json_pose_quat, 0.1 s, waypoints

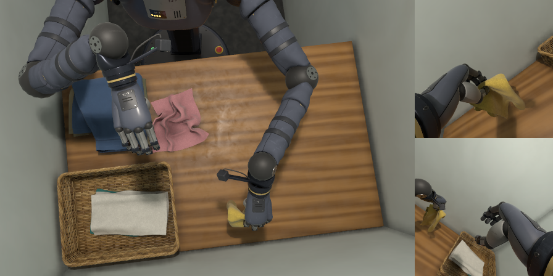R 537 6 482, 47 14 -87, 83 25 50, 40, tips 15 19 124, 21 74 126, 4 74 126, -12 75 122, -27 76 109. L 749 263 226, 24 0 -97, -97 -1 -24, 2, tips 19 -45 121, 23 -65 127, 3 -60 126, -13 -53 122, -28 -54 109. Base. Camera 604 134 1169, -10 0 -100, -2 100 0
{"right": {"position": [0.537, 0.006, 0.482], "rotation": [0.153, 0.576, 0.776, 0.206], "gripper": 0.040, "thumb": [0.015, 0.019, 0.124], "index": [0.021, 0.074, 0.126], "middle": [0.004, 0.074, 0.126], "ring": [-0.012, 0.075, 0.122], "little": [-0.027, 0.076, 0.109]}, "left": {"position": [0.749, 0.263, 0.226], "rotation": [0.085, -0.706, 0.698, -0.086], "gripper": 0.002, "thumb": [0.019, -0.045, 0.121], "index": [0.023, -0.065, 0.127], "middle": [0.003, -0.060, 0.126], "ring": [-0.013, -0.053, 0.122], "little": [-0.028, -0.054, 0.109]}, "base": [0.000, 0.000, 0.000]}

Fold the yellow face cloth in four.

{"right": {"position": [0.537, 0.007, 0.482], "gripper": 0.041, "thumb": [0.015, 0.019, 0.125], "middle": [0.004, 0.075, 0.126]}, "left": {"position": [0.774, 0.264, 0.196], "rotation": [0.100, -0.711, 0.690, -0.096], "gripper": 0.000, "thumb": [0.022, -0.078, 0.100], "index": [0.019, -0.034, 0.113], "middle": [0.004, -0.047, 0.119], "ring": [-0.012, -0.052, 0.121], "little": [-0.028, -0.055, 0.109]}, "base": [0.000, 0.000, 0.001]}
